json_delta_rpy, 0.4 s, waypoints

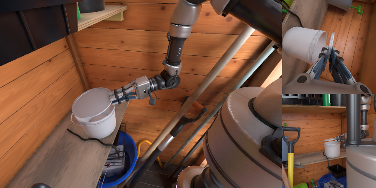R 451 369 194, 29 94 -19, 6 18 98, 9. Camera 56 496 551, 64 -42 -65, -56 -83 0

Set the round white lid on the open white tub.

{"arm": {"position": {"x": 7.5, "y": -3.7, "z": -0.4}, "rotation": {"roll": 0.0, "pitch": 0.0, "yaw": -0.2}, "grip": 0.00}}
